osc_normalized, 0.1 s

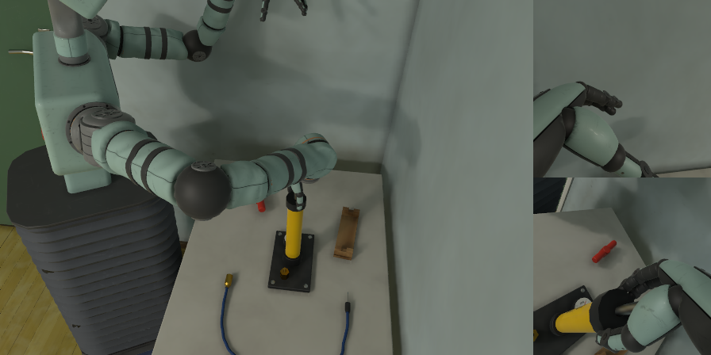R 439 -333 984, -4 -18 -98, 18 97 -18, 42, tips 11 12 104, 18 67 105, 3 66 105. L 522 -24 1300, -13 -80 -59, -94 28 -18, 81, tips 13 10 103, 18 -89 104, 3 -90 105. Base. Camera 96 -1040 1799, 26 68 -69, 94 -35 0

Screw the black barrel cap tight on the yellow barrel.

[0.004, 0.003, 0.006, 0.007, -0.009, -0.191, 0.31, -0.020, -0.068, 0.012, 0.006, 0.038, 0.006, 0.000, 0.020, 0.006, 0.000, 0.000, 0.000, 0.000, 0.000, 0.000, -1.00, 0.000, 0.000, 0.000, 0.000, 0.000, 0.000, 0.000, 0.000, 0.000, 0.000, 0.000, 0.000]
